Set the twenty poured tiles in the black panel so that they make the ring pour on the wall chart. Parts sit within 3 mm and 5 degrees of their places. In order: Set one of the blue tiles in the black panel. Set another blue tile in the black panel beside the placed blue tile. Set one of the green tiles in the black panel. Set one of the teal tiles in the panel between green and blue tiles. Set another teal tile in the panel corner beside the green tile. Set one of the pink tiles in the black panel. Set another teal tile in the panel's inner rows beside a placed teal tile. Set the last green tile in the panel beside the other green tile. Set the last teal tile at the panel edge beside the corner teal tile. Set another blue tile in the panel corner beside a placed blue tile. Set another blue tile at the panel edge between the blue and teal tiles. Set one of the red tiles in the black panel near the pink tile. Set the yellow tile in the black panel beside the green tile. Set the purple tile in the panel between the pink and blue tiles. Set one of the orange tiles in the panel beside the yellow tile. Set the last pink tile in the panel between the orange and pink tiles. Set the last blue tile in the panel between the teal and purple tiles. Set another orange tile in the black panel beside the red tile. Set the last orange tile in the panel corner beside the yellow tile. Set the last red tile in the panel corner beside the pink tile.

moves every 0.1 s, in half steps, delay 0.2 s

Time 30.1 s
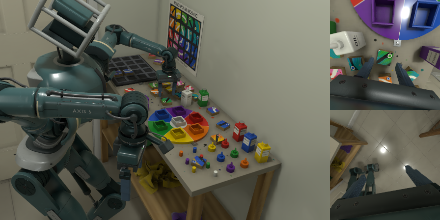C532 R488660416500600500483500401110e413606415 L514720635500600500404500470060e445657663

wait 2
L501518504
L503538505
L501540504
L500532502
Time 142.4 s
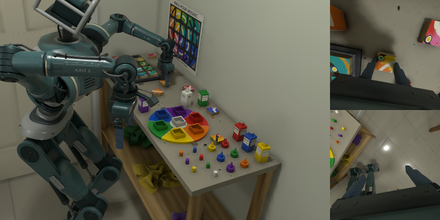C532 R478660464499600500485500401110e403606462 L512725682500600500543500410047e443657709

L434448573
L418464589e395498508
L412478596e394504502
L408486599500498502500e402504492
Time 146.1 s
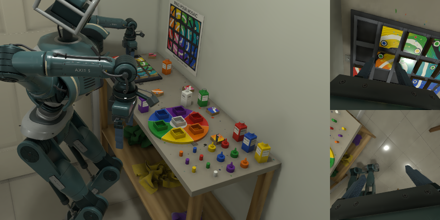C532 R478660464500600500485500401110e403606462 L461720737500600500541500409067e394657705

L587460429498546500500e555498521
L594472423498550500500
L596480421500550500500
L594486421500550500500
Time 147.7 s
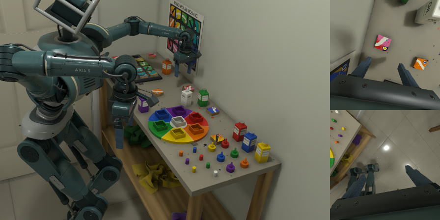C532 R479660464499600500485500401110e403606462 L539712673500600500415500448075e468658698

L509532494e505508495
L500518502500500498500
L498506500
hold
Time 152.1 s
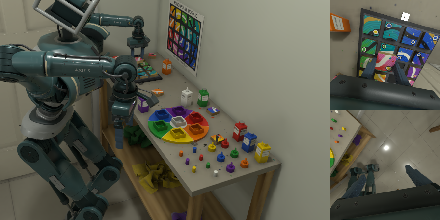C532 R478660464500600500485500401110e403606462 L466712720501600499411500455047e391654703

L422522549e458504474
L450524533
L475520517
L491512506
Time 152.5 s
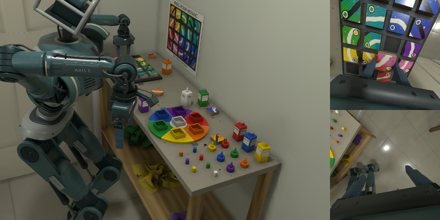C532 R478660464500600500485500401110e403605461 L448716731501600500410500456047e381655697

hold
L500500500
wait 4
L498514502
L498526502
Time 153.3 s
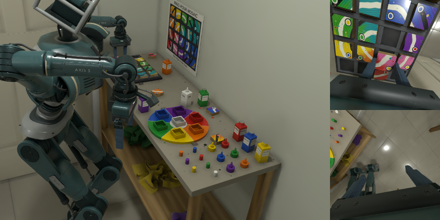C532 R478660464500600500485500401110e403605461 L446719733500600500410500456047e380655697

L498528502
L500524500
L500520500
L500514500
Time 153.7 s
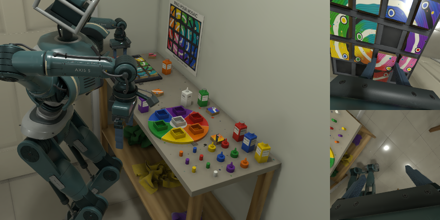C532 R478660464500600500485500401110e403605461 L445724733500600500410500455047e381656697

L500508500
L500504500500500502510
L500502500500500502506
hold
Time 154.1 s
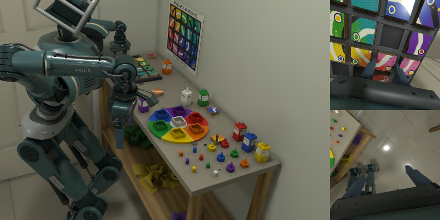C532 R478660464500600500485500401110e403605461 L445726733500600500410500455047e381657697

hold
hold
hold
L502482500e498502500
L505464497500500498522e496500499
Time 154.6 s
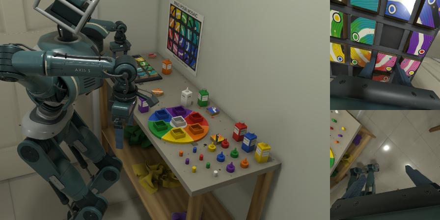C532 R478660464500600500485500401110e403605461 L445727733499600500410500455053e381656697

Re500502500 L517438482e500488500
Re500498500 L536420466500498500500e509478506
L560420445e524480515
L579430428500498500500e542488526
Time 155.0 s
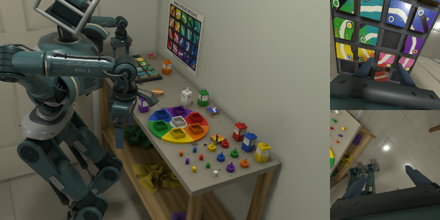C532 R478660464500600500485500401110e403606462 L449714730500600500411500455074e382654697

L591444418498496500500e558488533
L594456413498496500500e571492536
L596464411e585500537
L598468410500496498500e597504535
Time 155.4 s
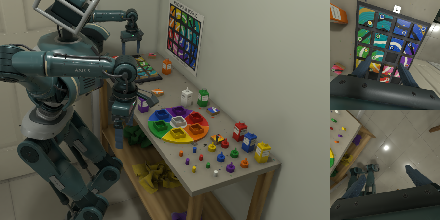C532 R478660464499600500485500401110e403606462 L467701713499600500412500453075e393652704

L598476410e610508530
L599480408498496498500
L599484408498496500500
L597486408
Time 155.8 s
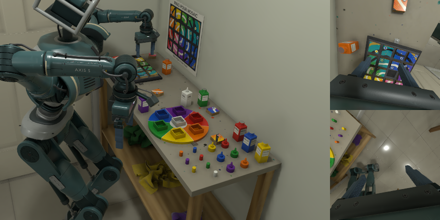C532 R478660464500600500485500401110e403605461 L488695693500600500413500451075e417653710

L599488408500496500500
L599490408500496498500
L599492408
L599494408500498498500
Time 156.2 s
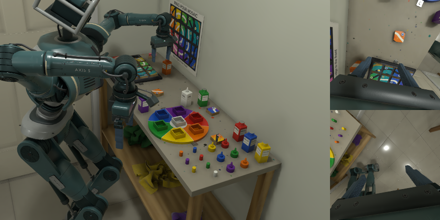C532 R478660464500600500485500401110e403605461 L510692674499600500414499449075e446655708

L599496408500496498500
L599500408
L599502408500498500500
L599504408500496500500
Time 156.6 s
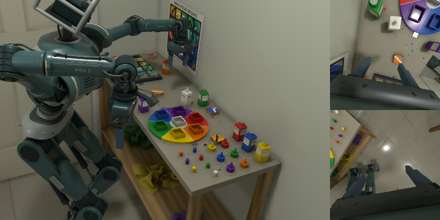C532 R478660464500600500485500401110e403605461 L531691654500600500415500447075e472658695

L597508408500496498500
L598512410
L600516410502498498500
L597526414
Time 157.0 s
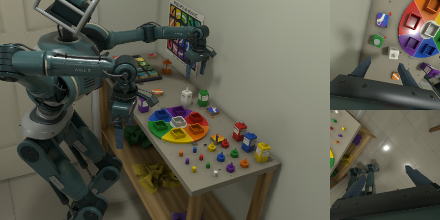C532 R478660464500600500485500401110e403605461 L552692634499600500417499445075e492657674

L577554431502498498500
L554582454
L528598478
L511594496
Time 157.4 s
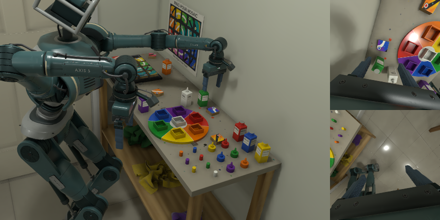C532 R478660464500600500485500401110e403605461 L568703618499600500418499443075e501659650

L503572504
L501544504
L500520502
hold
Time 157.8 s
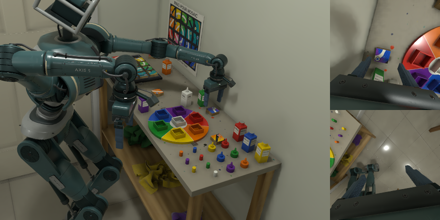C532 R478660464500600500485500401110e403605461 L570718618499600500418500443075e501665648

hold
hold
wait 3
L500518502
L500534502
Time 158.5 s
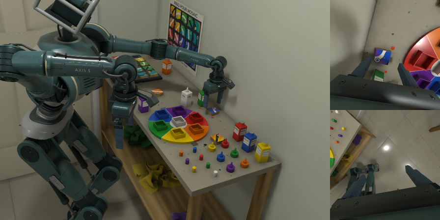C532 R478660464500600500485500401110e403605461 L570719618500600500418500443075e501666648

L500540500
L500530500
L500522500
L500510500500500500465
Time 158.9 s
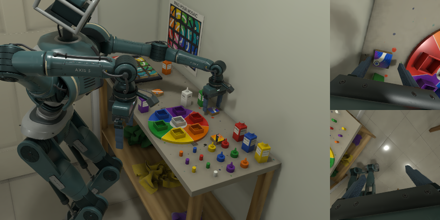C532 R478660464500600500485500401110e403605461 L570726618500600500418500443075e501669647

L500504500
hold
hold
hold
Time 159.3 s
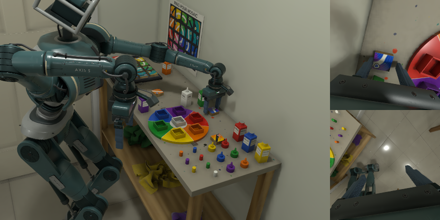C532 R478660464500600500485500401110e403605461 L570728618500600500418500443054e501670647

hold
hold
L500500500500500500492
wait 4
L500484500
L502462500
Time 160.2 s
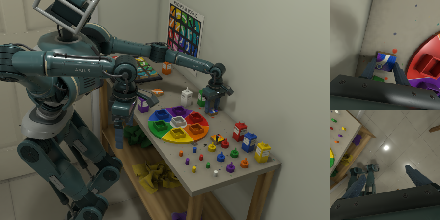C532 R478660464500600500485500401110e403605461 L570728618500600500418500443047e501670647

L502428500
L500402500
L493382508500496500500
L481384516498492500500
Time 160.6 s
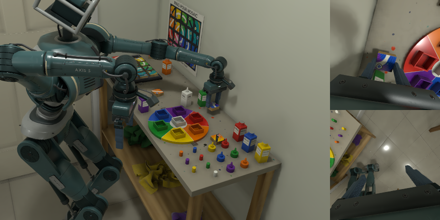C532 R478660464499600500485500401110e403605461 L570714618500600500418500443047e501663648

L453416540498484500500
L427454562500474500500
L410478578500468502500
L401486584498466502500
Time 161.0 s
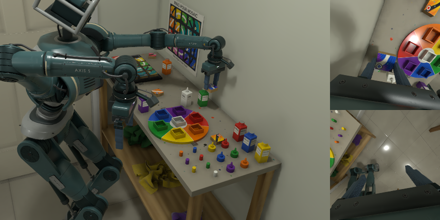C532 R478660464499600500485500401110e403605461 L560695626501600500425501434048e497657664

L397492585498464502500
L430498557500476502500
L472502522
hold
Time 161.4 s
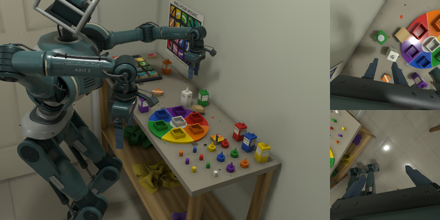C532 R478660465500600500485500401110e403605461 L542693642501600500442501419039e483659685

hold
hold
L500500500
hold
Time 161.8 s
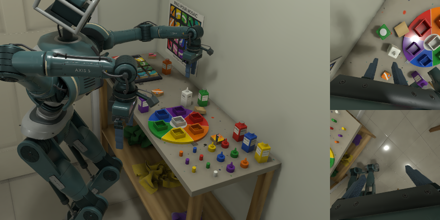C532 R478660464500600500485500401110e403605461 L541693642500600500442500419039e483659685

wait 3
L503488493500506502525
L507478484504514507500e523480475
Re500500500 L518478461510534520500e547458439
L529488441517554531500e565442401
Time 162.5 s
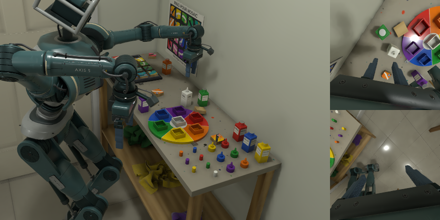C532 R478660464500600500485500401110e403605461 L542691641498600501438499422050e485657683

L538506429526566535500e571444362
L542528428532570534500e564452335
L543558434534566528500e543480334
L540580445531558520500e529524347
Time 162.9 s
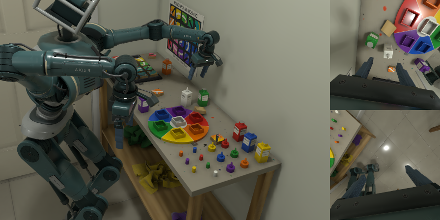C532 R478660464500600500485500401110e403605461 L549692627478595524411491455064e499646655

L529592461523542514500
L516592478514526507500
L508572490
L503546495502504500500
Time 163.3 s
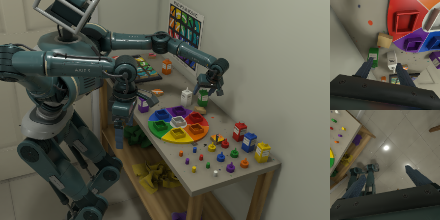C532 R479660464500600500485500401110e403605461 L556709618479586547403485483064e503654630

L500522500
hold
hold
hold
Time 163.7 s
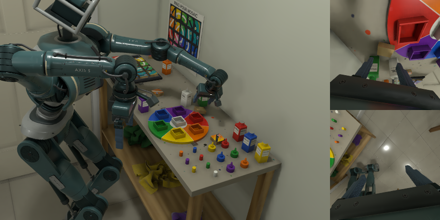C532 R478660464500600500485500401110e403605461 L556716617480585548402485485064e503657628

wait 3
L500520498
L499540496
L499546496
L500536498
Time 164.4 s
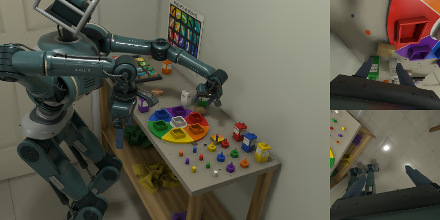C532 R478660464500600500485500401110e403605461 L556719617480585548402486485064e503660627

L500522500
L500512502500500500476
L502506500
hold
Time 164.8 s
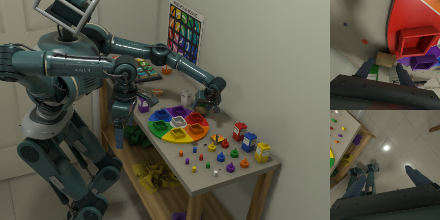C532 R478660464500600500485500401110e403605461 L556725617480585548402485485064e502663625

L500500500
hold
hold
L500500500500500500492
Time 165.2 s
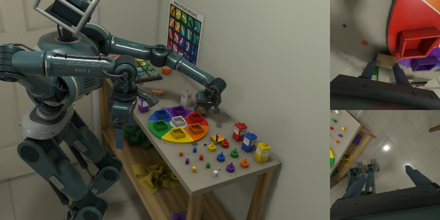C532 R478660464500600500485500401110e403605461 L556726617480585548402485485047e502663625

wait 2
L500488500
L500474500
L500464500
L498462498
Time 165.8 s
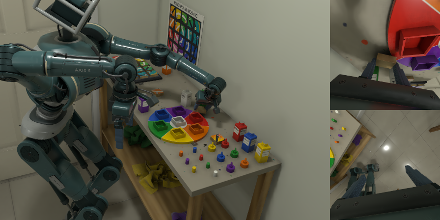C532 R478660464499600500485500401110e403605461 L556723617480585548402486485047e503662626

L492468489498498500500
L481478479492496500500
L463484477481492496500
L447482480470486494500
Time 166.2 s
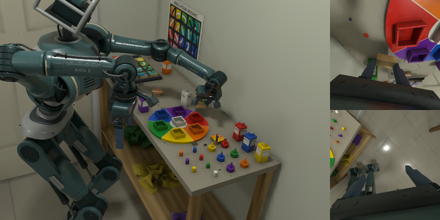C532 R478660464499600500485500401110e403605461 L554717614480587546402485484047e503657630

L436482485464482493500
L429486490459480488500
L424488498452476486500
L419490505447474482500
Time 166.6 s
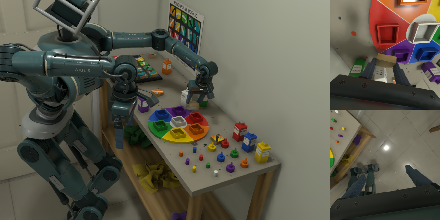C532 R478660464499600500485500401110e403605461 L541713611483596521404488477047e500653655

L415492512445472479500
L413492516441470473500
L414494526441468470500
L417496534442470465500
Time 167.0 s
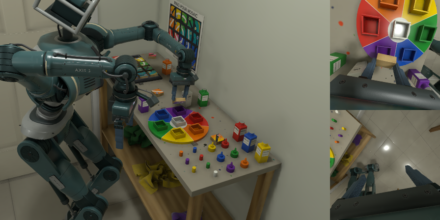C532 R479660464499600500485500401110e403605461 L524712614500598480408492462047e482656687

L423498541445472462500
L429500550449472462500
L439506558456474464500
L460518563467480470500e354476514
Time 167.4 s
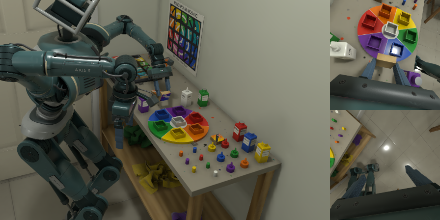C532 R478660464499600500485500401110e403605461 L507712622533578446417497445047e442657709

L481528557481486479500
L497532533492492489500
L500528510
L500516500
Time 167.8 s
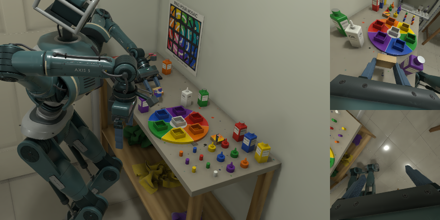C532 R478660464500600500485500401110e403605461 L501717633550561439423500436047e421653711

L500504500
hold
hold
hold
hold
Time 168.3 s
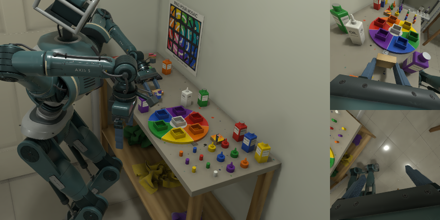C532 R478660464500600500485500401110e403605461 L501719633550562439423500436047e422653711

hold
L500512500
L500524500
L500526500
L500520500
L500512498
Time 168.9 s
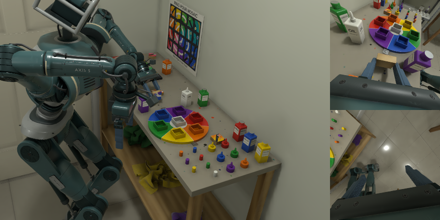C532 R478660464500600500485500401110e403605461 L502722633550561439423500436047e424654711

L500508500
hold
L500502500500500500517
hold
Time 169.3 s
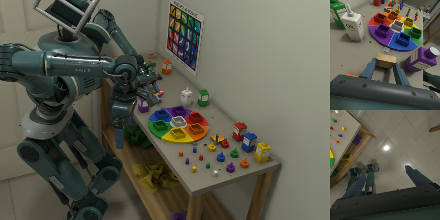C532 R478660464500600500485500401110e403605461 L502724633550562439423500436047e426654711

hold
hold
L500498500
L500486500
